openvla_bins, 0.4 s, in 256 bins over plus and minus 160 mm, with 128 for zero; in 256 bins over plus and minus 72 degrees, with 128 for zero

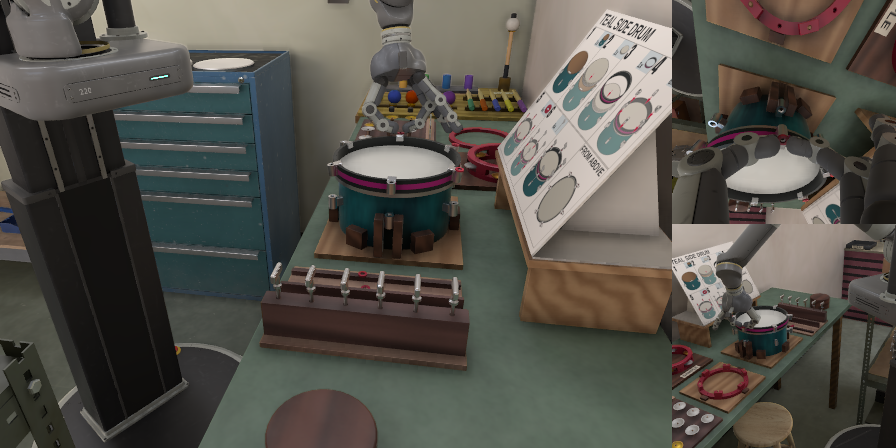R 137 -195 1037, 8 98 18, 100 -8 3, 6, tips 0 -17 158, 30 109 169, 0 13 161, -30 110 169. Base. Camera 468, -2 -88 -47

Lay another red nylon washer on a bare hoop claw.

128 128 128 127 129 128 23 128 124 129 128 128 128 128 134 130 128 128 128 128 128 128
